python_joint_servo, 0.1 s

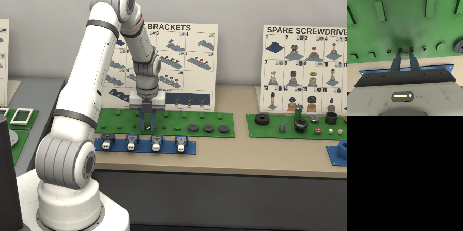R joints -26 40 105 -1 34 -16, 536 232 17, 1 0 -100, 68 -73 1, 23. Torso joints 480. Base. Camera -545 -913 1024, 62 59 -52, 70 -71 2
arm.servo_j([-0.456, 0.705, 1.837, -0.011, 0.592, -0.280])
arm.gripper.move(0.023)
torso.move(0.480)
base.move(0.000, 0.000, 0.000)

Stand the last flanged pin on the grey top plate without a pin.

arm.servo_j([-0.456, 0.711, 1.835, -0.009, 0.592, -0.277])
